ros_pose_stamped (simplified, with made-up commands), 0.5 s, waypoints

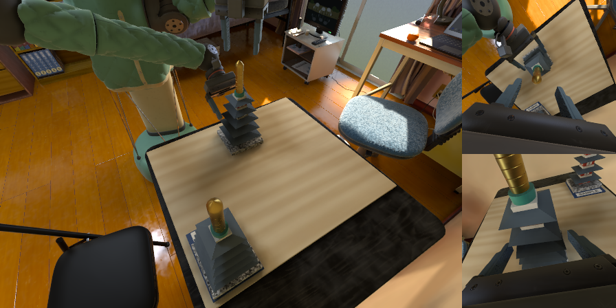R 568 414 868, 79 31 -54, 37 -93 0, 110. L 597 432 1085, 0 0 -100, 52 85 0, 68. Camera 1132 310 1319, -63 9 -77, 19 98 -4
right_pose: {position: {x: 0.5682, y: 0.4140, z: 0.8678}, orientation: {x: -0.861, y: -0.164, z: -0.473, w: 0.090}}
right_gripper: {position: 0.1100}
left_pose: {position: {x: 0.5966, y: 0.4318, z: 1.0846}, orientation: {x: -0.271, y: -0.963, z: 0.000, w: 0.001}}
left_gripper: {position: 0.0677}

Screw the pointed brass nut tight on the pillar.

right_pose: {position: {x: 0.5503, y: 0.4077, z: 0.8716}, orientation: {x: -0.861, y: -0.164, z: -0.473, w: 0.088}}
left_pose: {position: {x: 0.5962, y: 0.4725, z: 1.1205}, orientation: {x: -0.271, y: -0.963, z: 0.001, w: 0.002}}
left_gripper: {position: 0.1098}
